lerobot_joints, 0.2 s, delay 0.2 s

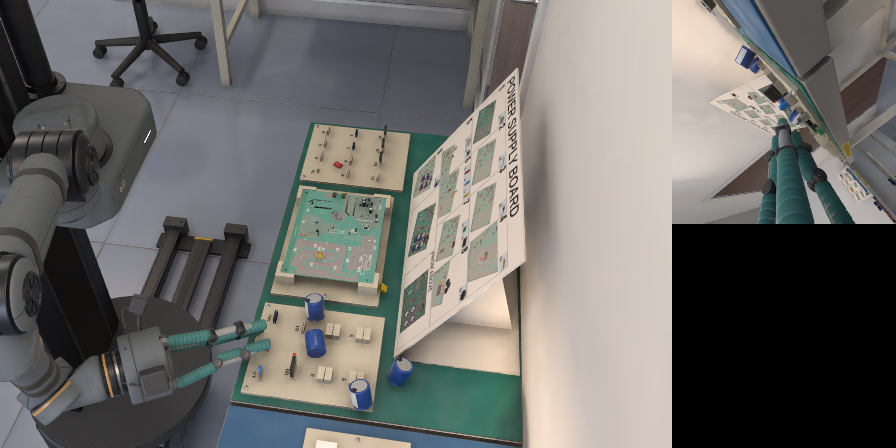R joints 64 13 71 121 43 100 -135, 444 -254 855, 86 50 -6, -3 -6 -100, 21. Torso joints 669. Base. Camera 655 -861 1775, -10 67 -73, 99 15 0
{"j1.pos": 63.8, "j2.pos": 13.5, "j3.pos": 71.0, "j4.pos": 121.4, "j5.pos": 43.1, "j6.pos": 99.9, "j7.pos": -134.7, "grip.pos": 16, "t1.pos": 669.2, "forward.pos": 0.0, "left.pos": 0.0, "turn_left.pos": 0.0}

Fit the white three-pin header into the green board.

{"j1.pos": 63.9, "j2.pos": 13.5, "j3.pos": 75.8, "j4.pos": 117.9, "j5.pos": 42.6, "j6.pos": 101.1, "j7.pos": -134.4, "grip.pos": 16, "t1.pos": 669.2, "forward.pos": 0.0, "left.pos": 0.0, "turn_left.pos": 0.0}
